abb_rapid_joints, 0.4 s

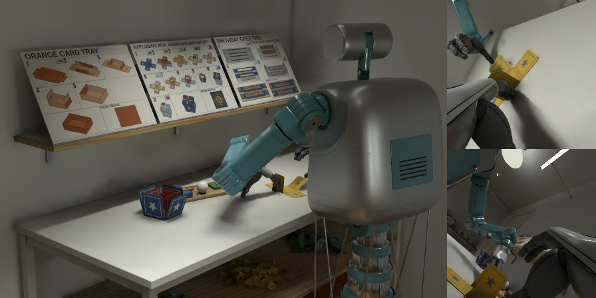R joints 79 40 -120 74 29 67 37, 452 -89 80, -1 86 -51, -1 51 86, 70, tips 15 4 124, 21 89 126, 4 90 125. L joints 39 35 -45 105 64 -69 -48, 451 117 5, 18 3 -98, -2 100 3, 96, tips 15 28 114, 21 -122 114, 4 -122 115. Torso joints 282. Base. Camera -1413 1514 740, 81 -54 -24, -55 -83 1
T_ROB_R: MoveAbsJ [79.3,40.2,-119.6,74.5,28.7,67.4,36.8], vmax, fine, tool0;
T_ROB_R: g_MoveTo 70.5;
T_ROB_R: Set_thumb [15.4,4.0,124.5];
T_ROB_R: Set_index [21.1,89.3,125.6];
T_ROB_R: Set_middle [4.4,89.7,125.2];
T_ROB_L: MoveAbsJ [39.0,35.5,-44.9,105.0,64.4,-69.0,-48.1], vmax, fine, tool0;
T_ROB_L: g_MoveTo 96.0;
T_ROB_L: Set_thumb [14.6,27.8,113.7];
T_ROB_L: Set_index [20.9,-121.9,114.0];
T_ROB_L: Set_middle [4.1,-122.2,115.1];
Set_torso [281.6];
Set_base [0.0,0.0,0.0];

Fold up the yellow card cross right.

T_ROB_R: MoveAbsJ [79.5,42.4,-119.1,79.8,29.7,61.9,34.7], vmax, fine, tool0;
T_ROB_R: Set_thumb [15.4,4.6,124.4];
T_ROB_R: Set_index [21.1,89.5,125.6];
T_ROB_R: Set_middle [4.4,89.5,125.5];
T_ROB_L: MoveAbsJ [40.8,34.5,-46.0,102.6,65.5,-70.4,-51.0], vmax, fine, tool0;
T_ROB_L: Set_thumb [14.2,28.1,113.6];
T_ROB_L: Set_index [21.2,-121.9,114.7];
T_ROB_L: Set_middle [5.3,-121.3,116.1];
Set_base [0.0,0.1,0.0];
